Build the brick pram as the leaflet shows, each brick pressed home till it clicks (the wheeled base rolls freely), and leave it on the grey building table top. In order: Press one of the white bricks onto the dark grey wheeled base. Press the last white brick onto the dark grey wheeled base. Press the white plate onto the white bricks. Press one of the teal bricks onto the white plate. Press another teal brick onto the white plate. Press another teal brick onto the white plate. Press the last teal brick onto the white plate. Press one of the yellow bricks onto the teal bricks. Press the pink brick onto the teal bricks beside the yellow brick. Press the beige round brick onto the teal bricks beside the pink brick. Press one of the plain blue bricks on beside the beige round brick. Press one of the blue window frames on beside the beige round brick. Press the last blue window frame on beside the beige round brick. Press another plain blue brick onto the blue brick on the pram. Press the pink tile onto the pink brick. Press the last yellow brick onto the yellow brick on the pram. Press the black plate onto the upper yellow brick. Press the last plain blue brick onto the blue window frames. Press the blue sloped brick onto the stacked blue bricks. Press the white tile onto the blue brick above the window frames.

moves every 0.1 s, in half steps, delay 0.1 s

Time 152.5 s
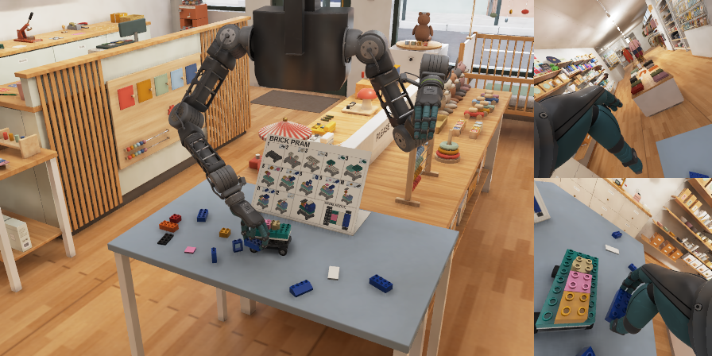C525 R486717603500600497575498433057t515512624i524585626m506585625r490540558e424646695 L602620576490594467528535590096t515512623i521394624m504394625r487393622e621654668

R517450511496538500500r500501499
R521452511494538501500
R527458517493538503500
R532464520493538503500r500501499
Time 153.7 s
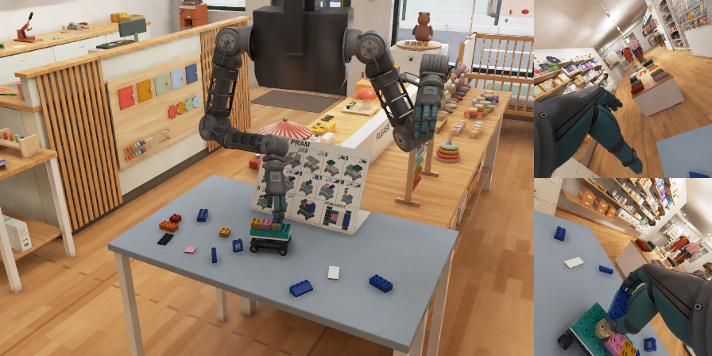C525 R506701616491599489503489401057t515512624i524585626m507585625r490543556e450663715 L602620576490594467528535590096t515512623i521394624m504394625r487393622e621654668

R532520517497530505500
R515526509498522503500
R504520505499512502500
hold
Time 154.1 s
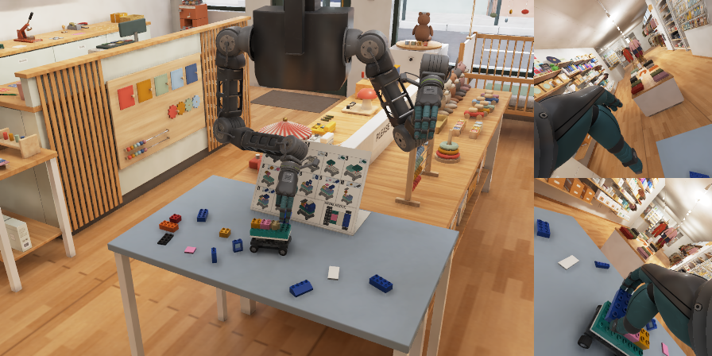C525 R512704620485598489482487403057t515512624i524585626m507585625r490543556e462664717 L602620576490594467528535590096t515512623i521394624m504394625r487393622e621654668

hold
R500502500
R500506500
R499510502
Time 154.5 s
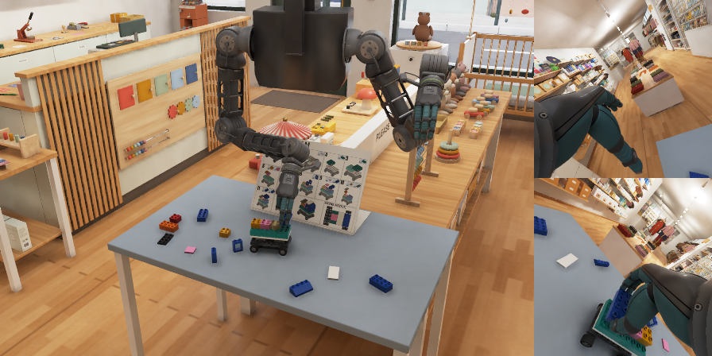C525 R513706620485598489480486403057t515512624i524585626m507585625r490543556e463665717 L602620576490594467528535590096t515512623i521394624m504394625r487393622e621654668

R500510504499500497500
R499510506
R498510503499500497500
R499512502
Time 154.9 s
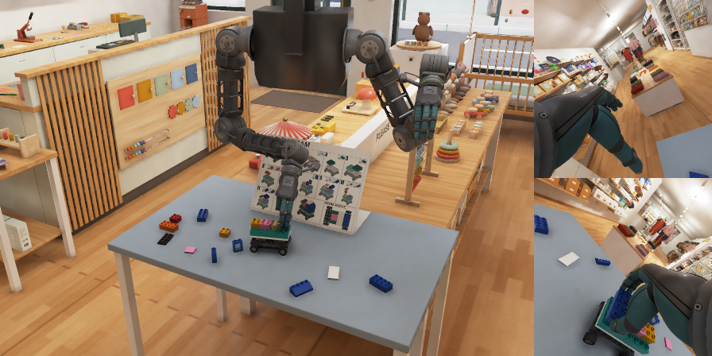C525 R513708621486598489480486403057t515512624i524585626m507585625r490543556e462665718 L602620576490594467528535590096t515512623i521394624m504394625r487393622e621654668

R500512500
R500512500
R500510500t504535492i498481498r500501500
R498506499
